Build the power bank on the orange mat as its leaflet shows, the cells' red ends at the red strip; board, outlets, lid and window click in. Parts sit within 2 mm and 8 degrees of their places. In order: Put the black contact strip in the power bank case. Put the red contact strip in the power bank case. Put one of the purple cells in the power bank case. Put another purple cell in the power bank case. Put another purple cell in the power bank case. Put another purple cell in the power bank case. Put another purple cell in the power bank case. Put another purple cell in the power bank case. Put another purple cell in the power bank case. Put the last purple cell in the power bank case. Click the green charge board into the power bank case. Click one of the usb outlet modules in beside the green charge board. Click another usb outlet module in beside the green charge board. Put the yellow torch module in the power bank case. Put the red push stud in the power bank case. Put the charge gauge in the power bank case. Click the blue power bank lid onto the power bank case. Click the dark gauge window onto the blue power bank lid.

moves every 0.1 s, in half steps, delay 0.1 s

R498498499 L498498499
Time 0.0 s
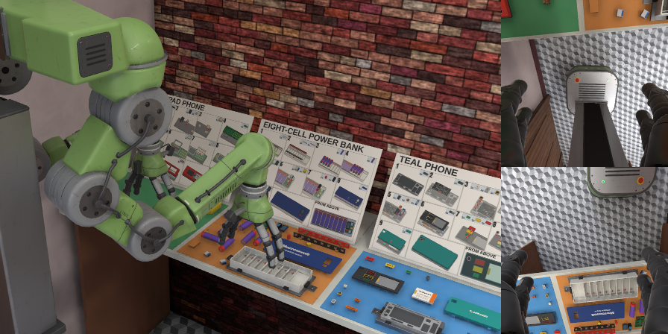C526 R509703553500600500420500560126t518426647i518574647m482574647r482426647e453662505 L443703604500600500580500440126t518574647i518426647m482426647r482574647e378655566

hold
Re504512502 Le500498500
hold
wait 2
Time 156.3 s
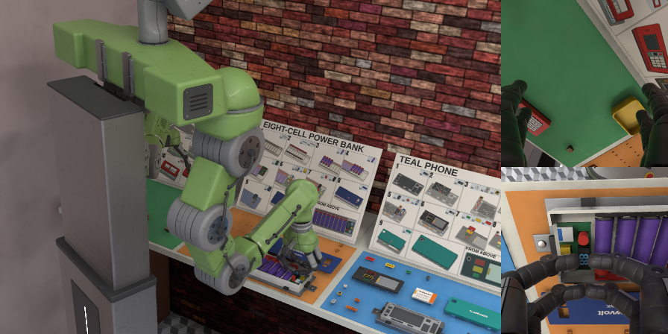C526 R545748595507599509414501551006t519489631i518511631m482507630r482494629e493703531 L441727701500600500596500528126t518574647i518426647m482426647r482574647e434684627

Rt500497500i500503500m500502500r500498500
Rt500497500i500503500m500506500r500494500
Rr500494501
Rm500505501
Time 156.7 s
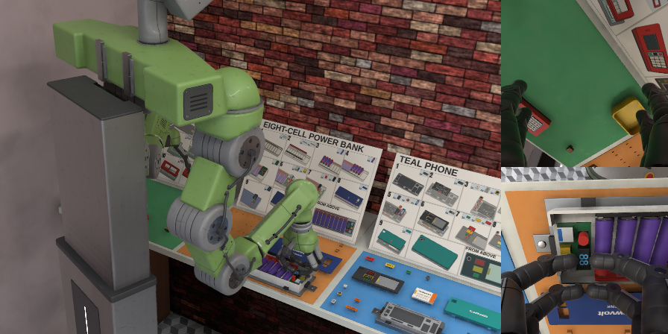C526 R545748595507599509414501551013t519485631i518514631m482511630r482489630e493703531 L441727701500600500596500528126t518574647i518426647m482426647r482574647e434684627

hold
hold
R498484499r500499500
R500468500i500501500m500501500r500498500
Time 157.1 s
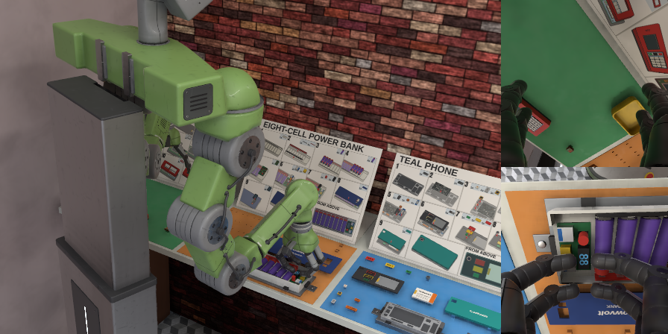C526 R545748595507599509414501551014t519485631i518515631m482514631r482486630e493703531 L441727701500600500596500528126t518574647i518426647m482426647r482574647e434684627

R501458503500490500500t500494500i500507500m500507500r500493500
R503462508499480502500t500488500i500512499m500513500r500488500
R504468515497470501500t500484500i500516500m500517500r500484501
R506476519497464501500t500485506i500518508m500518508r500482508
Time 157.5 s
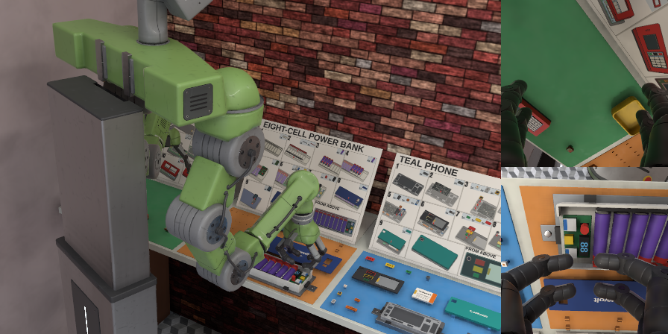C526 R545741596506599509410501543030t519476631i518522631m482523631r482478630e495700534 L441727701500600500596500528126t518574647i518426647m482426647r482574647e434684627

R507482521497462501500t500486512i500519515m500518515r500481515
R509486522497462501500t500484514m500514513r500486513
R507490521497462501500t500483509i500517508m500517508r500482508
R505492516497462501500t500486504i500513503m500513503r500487503
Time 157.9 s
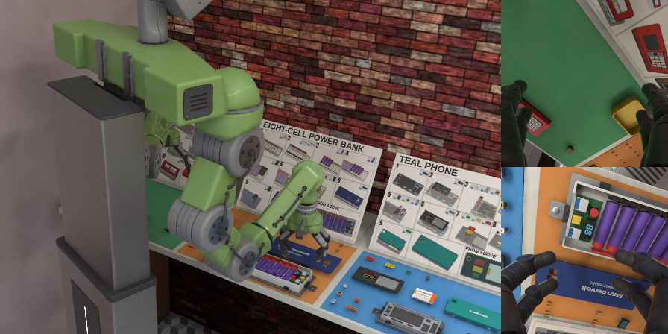C526 R547737601503600508402501520068t519459642i518543644m482543644r482457644e498698538 L441727701500600500596500528126t518574647i518426647m482426647r482574647e434684627

R505494513498462499500
R505496513498462499500t500496500
R505498516498462499500
R505498516498462499500
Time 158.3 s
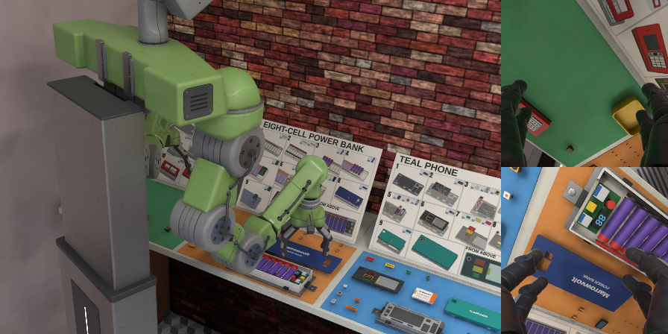C526 R548736605501600507401501489095t519445647i518555647m482555647r482445647e502695543 L441727701500600500596500528126t518574647i518426647m482426647r482574647e434684627

R505498518498462499500
R505500518497462501500
R505500516497464501500
R506500514498464499500
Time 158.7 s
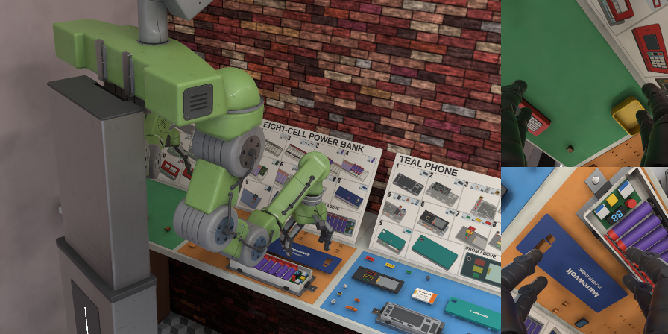C526 R549737608499600505406501466095t519444647i518556647m482555647r482445647e504693546 L441727701500600500596500528126t518574647i518426647m482426647r482574647e434684627

R505502513498462499500
R505504513498462499500
R505508518498462499500
R506514523499462497500
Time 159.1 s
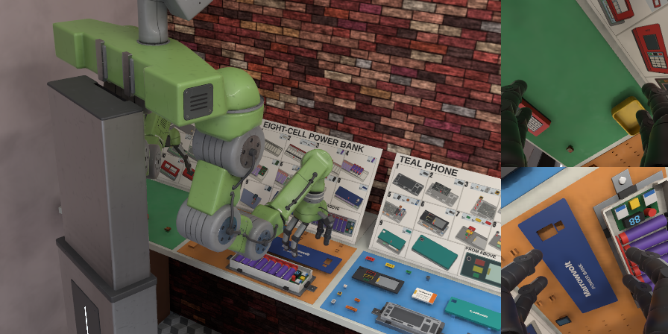C526 R550737612498600502421500439095t519444647i518556647m482555647r482445647e507691550 L441727701500600500596500528126t518574647i518426647m482426647r482574647e434684627

R506518523499464497500
R506522519499466497500
R505522513499470497500
R502518510499476497500
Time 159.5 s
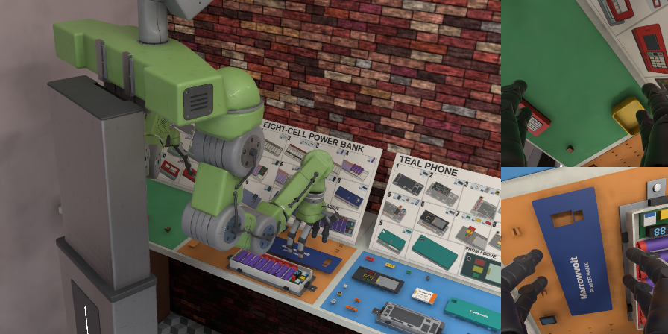C526 R552742617499600500439500421095t519444647i518556647m482555647r482445647e509691554 L441727701500600500596500528126t518574647i518426647m482426647r482574647e434684627

R502512505500484500500
R501506503500490500500
hold
R501500498501498498500
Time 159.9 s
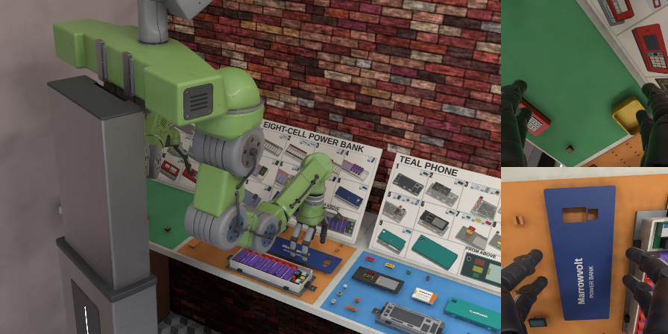C526 R552744618500600499448499415095t519444647i518556647m482555647r482445647e509691555 L441727701500600500596500528126t518574647i518426647m482426647r482574647e434684627

R501500498
hold
hold
hold
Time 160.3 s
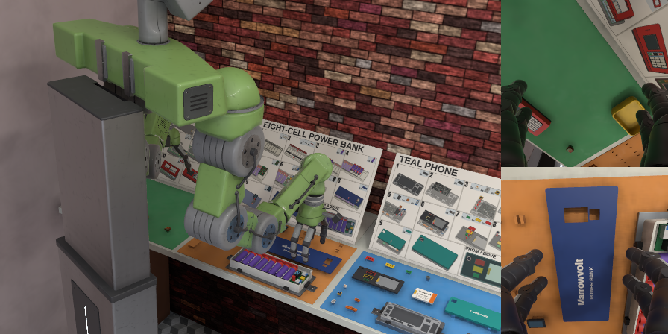C526 R552744618500600500448500414095t519444647i518556647m482555647r482445647e509691555 L441727701500600500596500528126t518574647i518426647m482426647r482574647e434684627

R499508497
R499520497
R501528498
R501528498
R501522498
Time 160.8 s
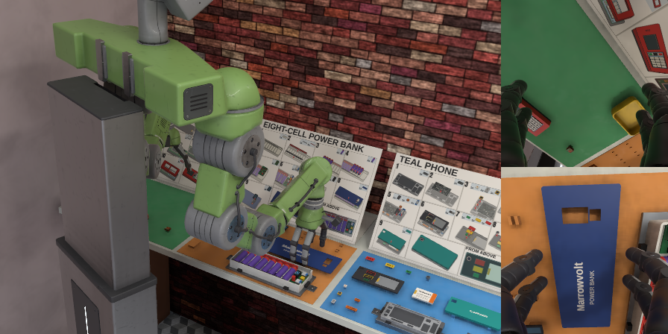C526 R552748618500600499448500414095t519444647i518556647m482555647r482445647e509693555 L441727701500600500596500528126t518574647i518426647m482426647r482574647e434684627

R499516497
hold
hold
Rr500499500
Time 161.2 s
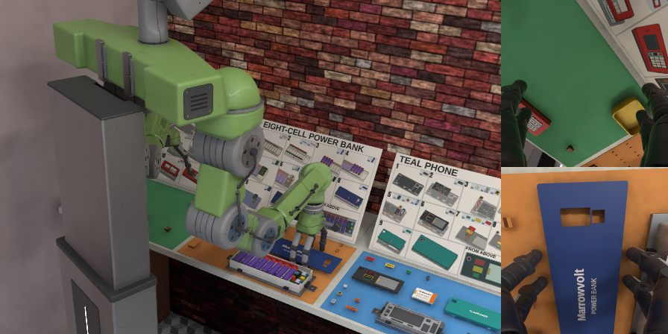C526 R552751618500600500448500414095t519444647i518556647m482555647r482445647e509694555 L441727701500600500596500528126t518574647i518426647m482426647r482574647e434684627

Rt500508500i500495500m500495500r500505500
Rt500507500i500490500m500490500r500511500
Rt500507500i500489500m500489500
Rt500498500i500498500m500498500r500502500
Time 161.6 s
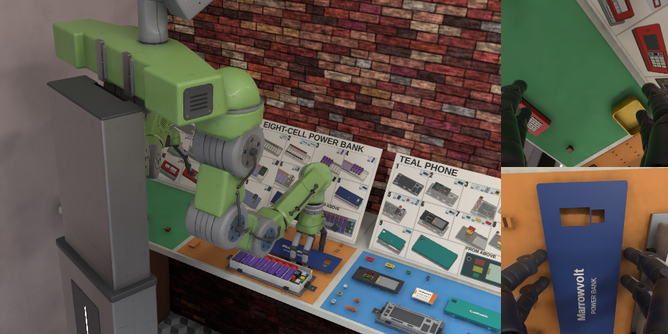C526 R552751618500600500448500414084t519451647i518551647m482551647r482449647e509694555 L441727701500600500596500528126t518574647i518426647m482426647r482574647e434684627

Rt500503500i500494500m500494500r500505500
Rt500506500i500492500m500492500r500509500
Rt500506500i500491500m500491500
Rt500508500i500489500m500489500r500512500
Ri500488500
Rm500489500
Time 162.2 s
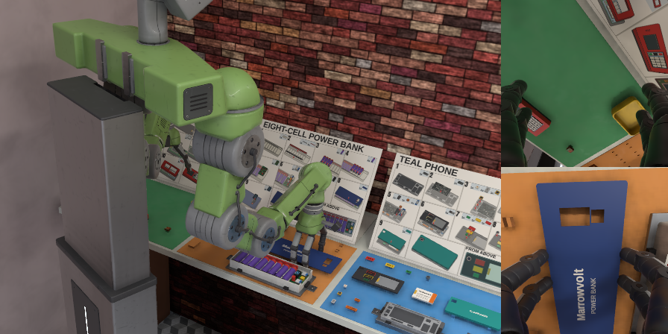C526 R552751618500600500448500414080t519452647i518548647m482548647r482452646e509694555 L441727701500600500596500528126t518574647i518426647m482426647r482574647e434684627

hold
R497496496
R495482493
R485466486
R469452472
R451454456
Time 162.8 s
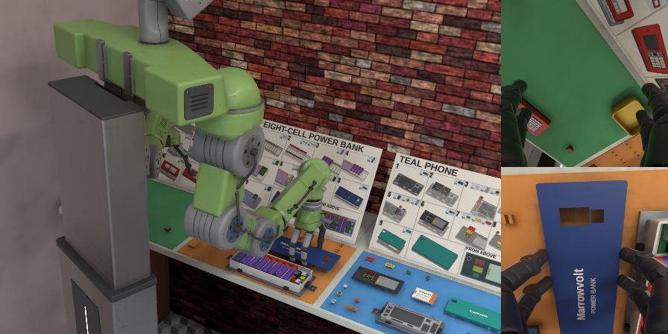C526 R550747617500600500448500414080t519452647i518548647m482548647r482452647e508693554 L441727701500600499596500528126t518574647i518426647m482426647r482574647e434684627

R437466442
R433484438
R436498440
R444506450
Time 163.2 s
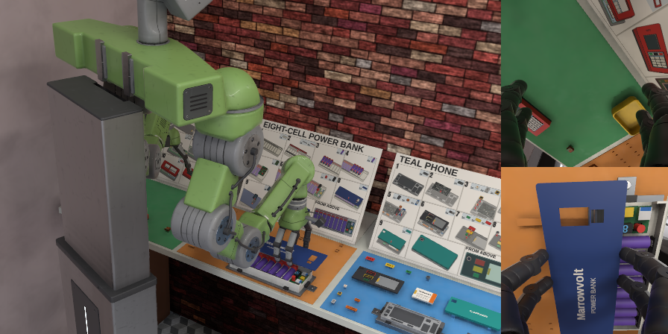C526 R538741606501600500448501414080t519452647i518548647m482548647r482452647e500693542 L441727701500600499596500529126t518574647i518426647m482426647r482574647e434684627

R455510460
R468510471
R477508478
R488504488
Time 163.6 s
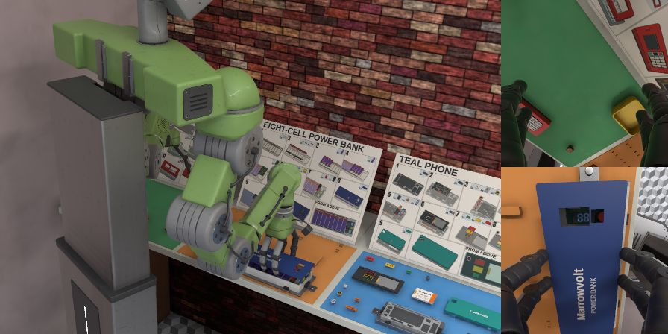C526 R529743598501600500448500414080t519452647i518548647m482548647r482452647e493693531 L441727701500600499596500528126t518574647i518426647m482426647r482574647e434684627

R495500493499500502500
hold
hold
hold
R500506500
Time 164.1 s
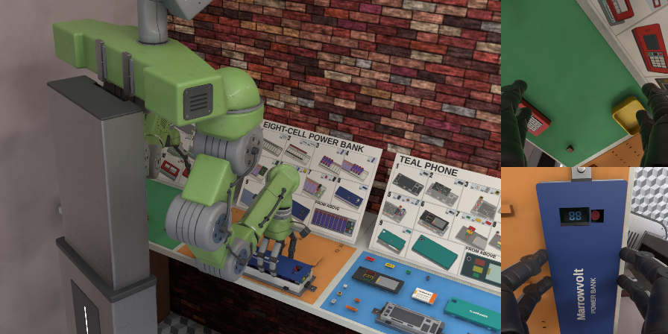C526 R528743597500600499448499414080t519452647i518548647m482548647r482452647e493693530 L441727701500600500596500528126t518574647i518426647m482426647r482574647e434684627

R500512500502500501500
R501512498
R499510497
hold
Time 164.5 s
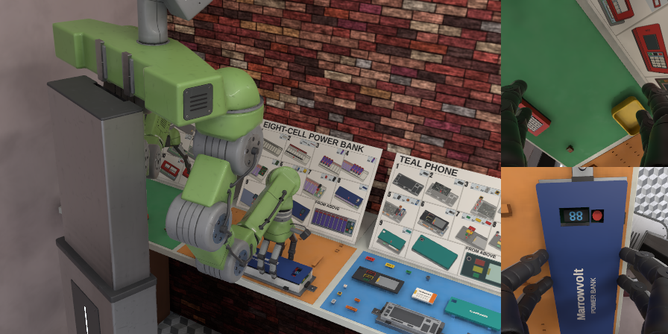C526 R529745597499600500448500414080t519452647i518548647m482548647r482452647e493694530 L441727701500600500596500528126t518574647i518426647m482426647r482574647e434684627

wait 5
R498502499
hold
hold
R499500497
hold
hold
hold
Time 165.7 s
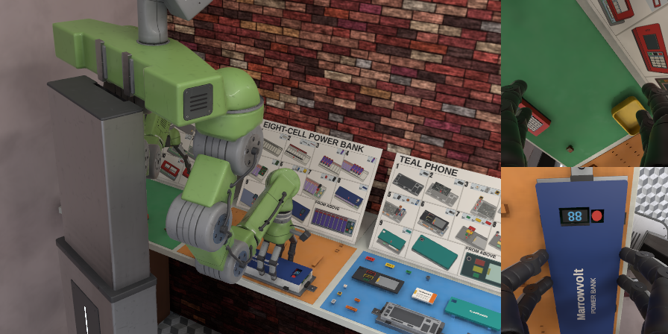C526 R528746597499600500448500414081t519451647i518548647m482548647r482451646e493695530 L441727701500600500596500528126t518574647i518426647m482426647r482574647e434684627

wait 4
Rt500507500i500490500m500490500r500510500
Rt500503500i500495500m500495500r500505500
Rt500499500i500501500m500501500r500499500
hold
Rt500498500i500502500m500502500r500499500
Rt500498500i500502500m500502500r500498500
Rt500497500i500503500m500503500r500497500
Rt500498500i500502500
hold
Ri500501500
Rt500502500i500499500m500499500r500501500
R496492500t500508500i500494500m500494500r500507500
R488484505t500512494i500488494m500488495r500512495
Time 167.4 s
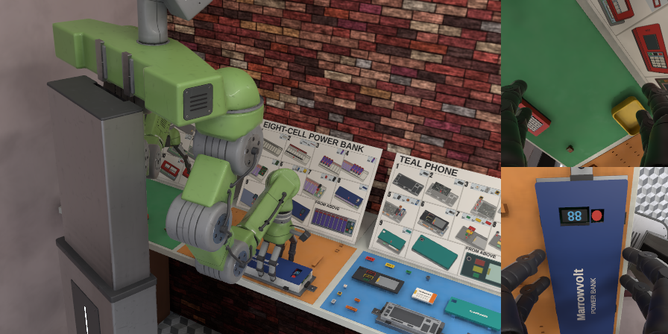C526 R528746597499600500448500414088t519448647i518552647m482552647r482448646e493695530 L441727701500600500596500528126t518574647i518426647m482426647r482574647e434684627

R484484510t500510494i500488493m500488493r500512493
R479492510t500497501i500499501m500496499r500504499
R485500508t500504501i500492497m500491496r500509496
R492500503t500508500i500488496m500489496r500512496
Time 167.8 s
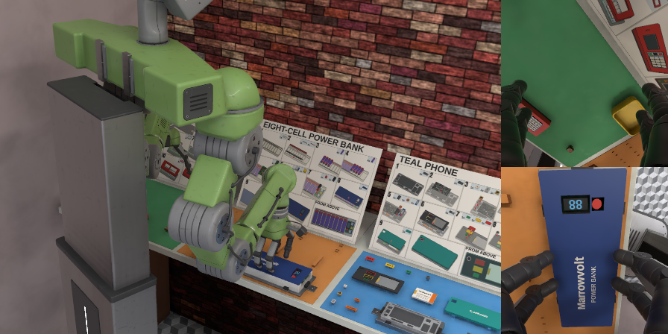C526 R525743599500600500448500414071t519455644i518542644m482541643r482459642e493694531 L441727701500600500596500528126t518574647i518426647m482426647r482574647e434684627

R498506499t500506493i500495493m500496493r500504493
R499516497t500503493i500501495
R499520497t500500494
R501518498501500498500t500501502i500499500m500499500r500501500
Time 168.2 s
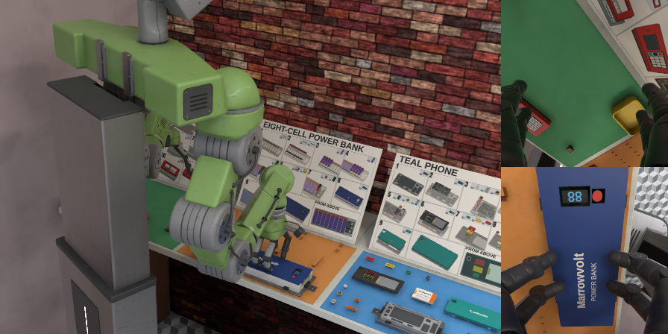C526 R525745600500600500448500414055t519463638i518534637m482534636r482466636e493695530 L441727701500600500596500528126t518574647i518426647m482426647r482574647e434684627

R499520497t500504502i500493498m500492498r500507498
R498524495t500505501i500492498r500508498
R497526492t500504499
Ri500498500m500499500r500501500
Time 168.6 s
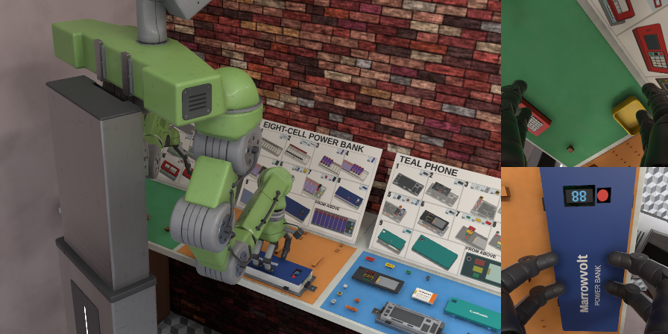C526 R525746601502600502449503414048t519465636i518529634m482528634r482472634e493696530 L440727701500600500596500528126t518574647i518426647m482426647r482574647e434684627

Rt500499500i500508502m500509502r500492502
Rt500499500i500509502m500510502
R494518490496500505500t500499501i500511502m500512503
Rt500498502i500512503m500512503r500494501
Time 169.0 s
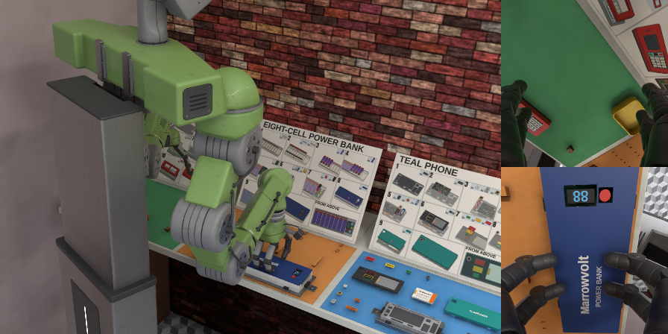C526 R525747601502600502449502414050t519464635i518529633m482530633r482469634e493696530 L441727701500600500596500528126t518574647i518426647m482426647r482574647e434684627

Rt500498502i500512503m500512503r500493502
R501500498500500500500i500511503m500512503r500493502
Rt500498502m500512504r500494502
Rt500501499i500508503
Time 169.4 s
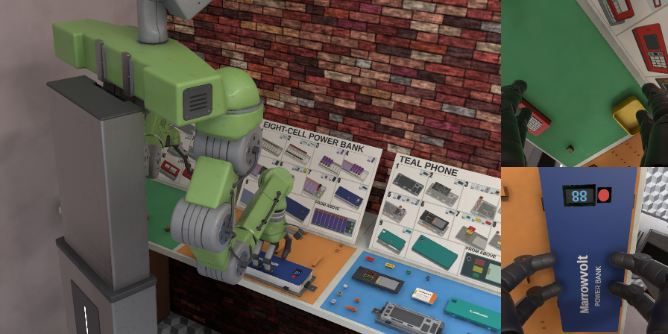C526 R525746601501600501448502414061t519462636i518538636m482538635r482463636e493696531 L441727701500600500596500528126t518574647i518426647m482426647r482574647e434684627

Rt500502499i500504502m500505502r500501500
Rt500502499m500504502r500503499
R497502496t500505496i500494495m500494496r500507494
R498492508502500501500t500511495i500487495m500487495r500511495
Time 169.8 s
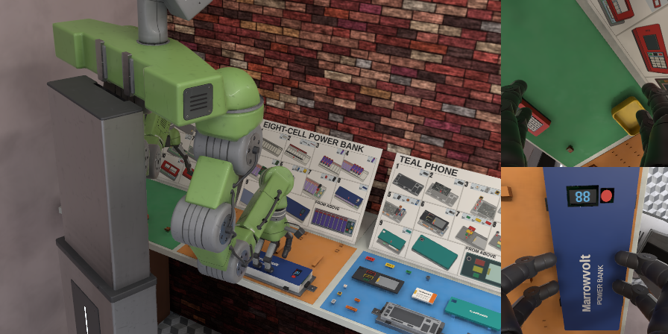C526 R526746601501600501449501414060t519464635i518540636m482540636r482463636e494695531 L441727701500600499596500528126t518574647i518426647m482426647r482574647e434684627

R503482530t500504500i500494500m500495500r500502501
R508478564503500504500t500500502i500494501m500494500r500503501
R513484591504500506500t500493503i500501499m500501499r500498499
R514490607505500507500t500501496i500498496m500498496r500501496
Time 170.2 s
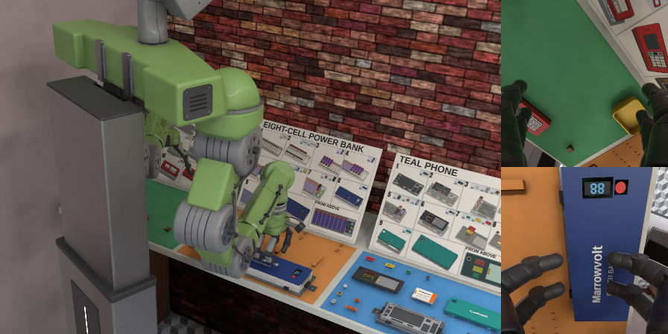C526 R526743610499600502448501414046t519469634i518531634m482531634r482469634e498695542 L441727701500600500596500528126t518574647i518426647m482426647r482574647e434684627

R516494613505500507500t500502496m500499497r500501497
R516498613505500507500t500504497i500498499m500498499r500503499
R516500608507500508500t500503499i500495500m500495500r500505500
R514504603507500508500t500504500
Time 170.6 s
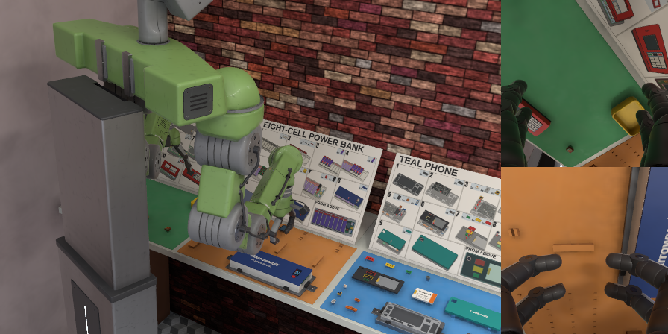C526 R529743631494600503449500414044t519470631i518530631m482530631r482471630e504693558 L441727701500600500596500528126t518574647i518426647m482426647r482574647e434684627

R514510594505500507500i500498499m500498499r500502499
R511516577506500505500t500501500i500499500m500499500r500501500
R508516557t500499500i500498500m500498500r500501500
R505512536t500501499i500495499m500495499r500505499
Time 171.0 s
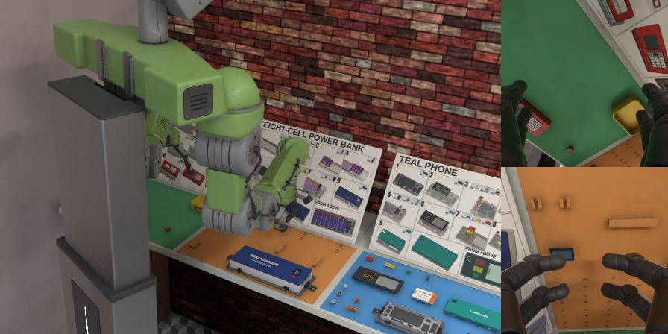C526 R532745651489599506449499414036t519474631i518526630m482526630r482475630e511688575 L441727701500600500596500528126t518574647i518426647m482426647r482574647e434684627

R504506520504500502500t499500500i500499500m500499500r500500501
Rt500502500i500501500m500501500r500499500
R501500498r500498501
Rr500499500
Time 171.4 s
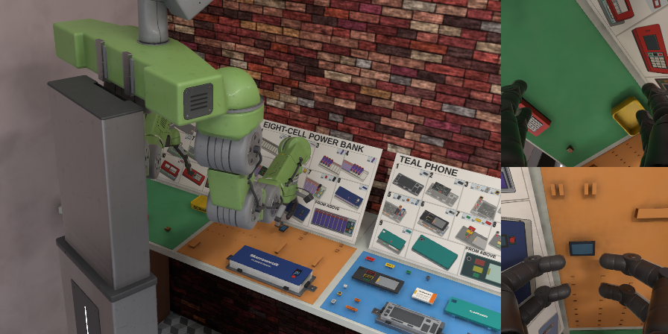C526 R532747656487599507449500414034t518474630i518524630m482524630r482476630e512687580 L441727701500600500596500528126t518574647i518426647m482426647r482574647e434684627

hold
R500504500
R502518501501502498500
R502526501
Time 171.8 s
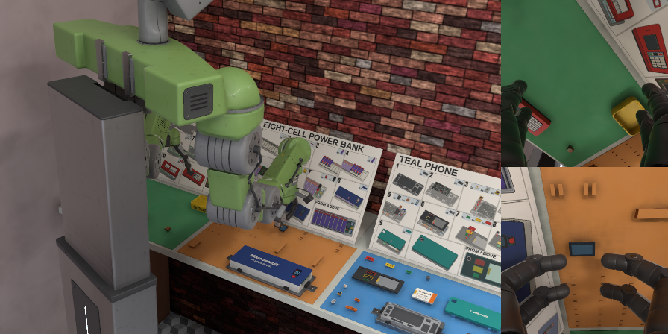C526 R533748657488599507449500414034t519475630i518525630m482525630r482475631e512687580 L441727701500600499596500528126t518574647i518426647m482426647r482574647e434684627

R500524500
R501516498
R499510497
hold
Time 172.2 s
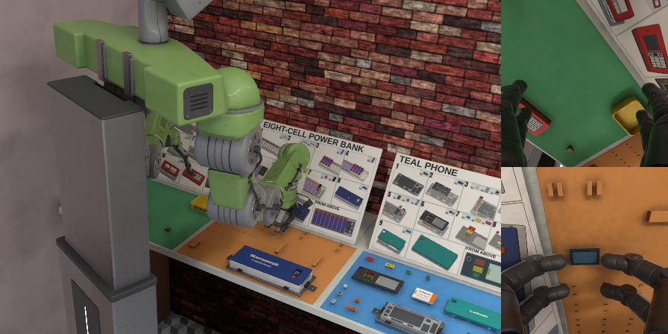C526 R533752657488599508448500414034t519475630i518525630m482525630r482475631e512688580 L441727701500600499596500528126t518574647i518426647m482426647r482574647e434684627

hold
Rt500505500i500496500m500496500r500504500
Ri500495500m500495500r500505500
R501498498r500505500
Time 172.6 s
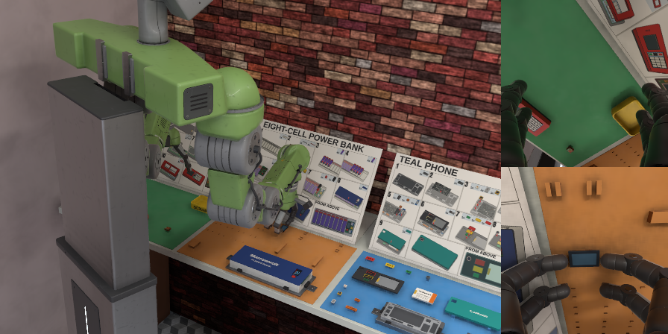C526 R533753657488599508448501415030t519478630i518523630m482523630r482477631e512688580 L441727701500600499596500528126t518574647i518426647m482426647r482574647e434684627

Rt500498500i500498500m500495500r500505500
Rt500498500m500499500r500501500
Rt500501499i500495498m500497498r500503498
Ri500495498m500497498r500503498
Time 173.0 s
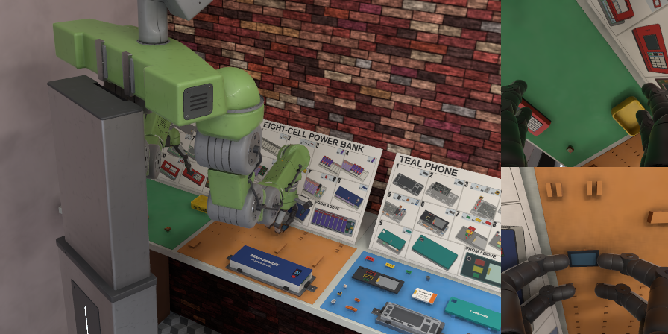C526 R533753657488599508448501415027t519478630i518520630m482519630r482481630e512688580 L441727701500600499596500528126t518574647i518426647m482426647r482574647e434684627

Rt500504499i500494498m500495498r500505498
Rt500505499i500494498
Rt500506498i500492497m500496499r500504499
Rt500507498i500491497m500496499r500504499
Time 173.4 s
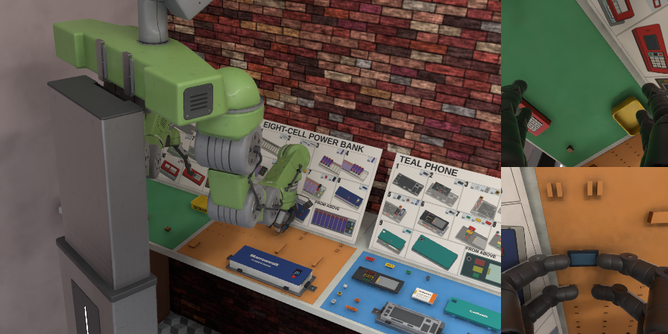C526 R533752657488599508448501415026t519478631i518520630m482514628r482486628e512688580 L441727701500600499596500528126t518574647i518426647m482426647r482574647e434684627

R499496493t500507497i500490496m500496499r500504499
R502484483i500489496r500503499
R503470466
R505460440
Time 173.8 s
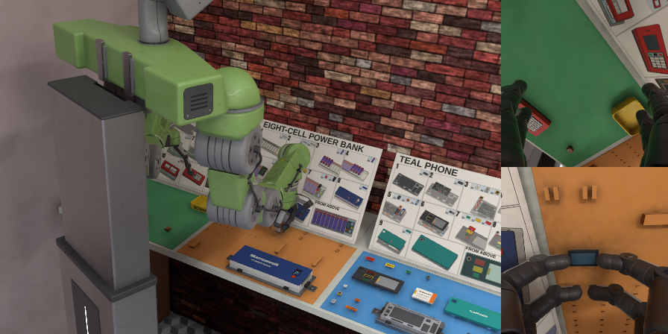C526 R533749654488599508448501415025t519479631i518520631m482510627r482490627e512689577 L441727701500600499596500528126t518574647i518426647m482426647r482574647e434684627

R506462416t500506497i500491496m500501500r500499500
R507470399t500505497i500492496m500502501r500498501
R508482393i500493497m500503502r500497502
R508492388499500502500t500504498m500503502r500497502
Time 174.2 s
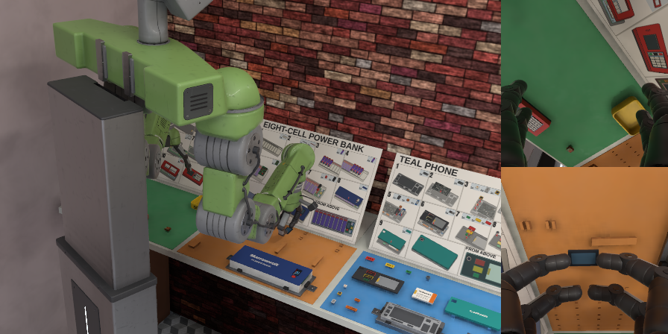C526 R535743635489599509448502415025t519479631i518520631m482512628r482488628e508693561 L441727701500600499596500528126t518574647i518426647m482426647r482574647e434684627

R508498388i500494497
R509502386
R510504389499498502500
R509506395i500493497m500500499r500500499
